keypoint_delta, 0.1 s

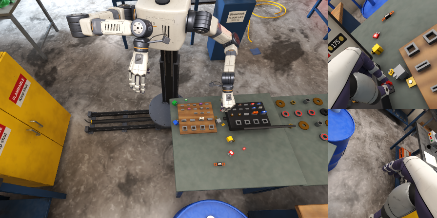R -111 639 524, 0 100 0, -22 0 -98, 96, tips 15 -12 123, 21 106 124, 4 106 125, -13 107 122, -28 104 102. L 350 1045 594, 0 100 -5, -8 5 100, 0, tips 15 -38 124, 16 -53 126, 6 -45 63, -10 -43 56, -22 -41 51. Base. Camera 2019, -3 86 50, 100 4 0

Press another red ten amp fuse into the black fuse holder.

R500500500 L546500506501500500501500500t501488496i502513495m500500500r500500500l500500500 B500500500
